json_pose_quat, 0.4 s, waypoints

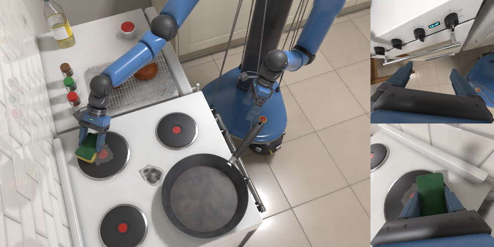R 859 -370 942, 68 3 -73, 4 -100 0, 57. L 461 86 905, 47 -16 -87, -84 -36 -39, 94. Camera 1190 163 2034, -44 -21 -87, -42 91 -1
{"right": {"position": [0.859, -0.370, 0.942], "rotation": [0.008, -0.930, -0.017, -0.368], "gripper": 0.057}, "left": {"position": [0.461, 0.086, 0.905], "rotation": [0.074, -0.787, 0.560, -0.249], "gripper": 0.094}}

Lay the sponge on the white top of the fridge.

{"right": {"position": [0.849, -0.375, 0.952], "rotation": [0.008, -0.931, -0.017, -0.365], "gripper": 0.056}, "left": {"position": [0.461, 0.086, 0.904]}}
